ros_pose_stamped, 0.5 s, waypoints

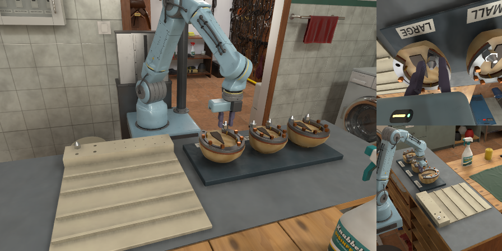R 464 198 122, -2 1 -100, -1 100 1, 28. Base. Camera 1159 -196 486, -85 30 -44, 31 95 3
pose: {position: {x: 0.4640, y: 0.1980, z: 0.1222}, orientation: {x: 0.005, y: -1.000, z: -0.005, w: 0.011}}
gripper: {position: 0.0278}
base: {forward: 0.0000, left: 0.0000, turn_left: 0.000}

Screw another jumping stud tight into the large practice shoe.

pose: {position: {x: 0.4521, y: 0.1907, z: 0.1223}, orientation: {x: 0.519, y: -0.855, z: -0.009, w: 0.007}}
base: {forward: 0.0000, left: -0.0002, turn_left: 0.000}
